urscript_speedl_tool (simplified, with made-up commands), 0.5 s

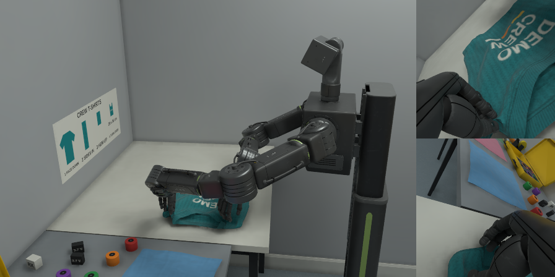R 69 730 1224, 1 100 1, -70 2 -71, 34, tips 12 16 104, 18 63 105, 4 62 105, -11 62 102, -23 64 91. L -149 728 1268, 1 100 3, -10 3 -99, 0, tips 12 -30 105, 17 -42 105, 4 -41 105, -11 -38 102, -23 -40 92. Base. Camera 775, -1 34 94, 100 3 0

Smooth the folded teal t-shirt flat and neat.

right: speedl(in_tool([0.006, -0.004, 0.001, 0.01, 0.00, 0.45]), a=5)
right: rq_move(149)
right: set_thumb([0.000, 0.000, 0.000])
right: set_index([0.000, 0.000, 0.000])
right: set_middle([0.000, 0.000, 0.000])
right: set_ring([0.000, 0.000, 0.000])
right: set_little([0.000, 0.000, 0.000])
left: speedl(in_tool([0.000, 0.000, 0.000, 0.00, 0.00, 0.00]), a=5)
left: rq_move(255)
left: set_thumb([0.000, 0.000, 0.000])
left: set_index([0.000, 0.000, 0.000])
left: set_middle([0.000, 0.000, 0.000])
left: set_ring([0.000, 0.000, 0.000])
left: set_little([0.000, 0.000, 0.000])
set_base([0.000, 0.000, 0.000])
